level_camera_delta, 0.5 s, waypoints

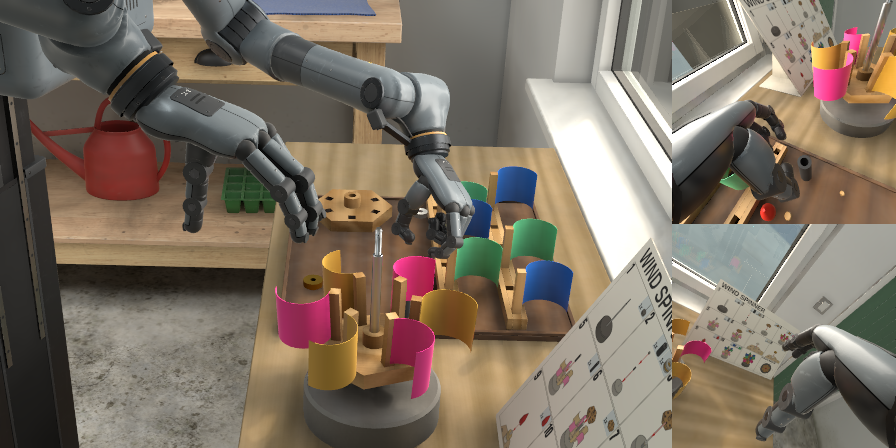R -70 433 833, 21 98 -7, 93 -22 -29, 96, tips 17 -13 122, 29 106 123, 6 107 125, -18 107 121. L 132 705 1259, -32 91 -26, -73 -6 68, 20, tips 17 -21 107, 26 -71 108, 6 -44 74, -13 -41 66. Base. Camera 812, 1 47 88, 100 -2 0

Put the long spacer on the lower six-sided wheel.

R500500500t500500500i500500500m500500500r500500500 L500508502500501501499t500499501i500500501m500500501r500500501 B500500500
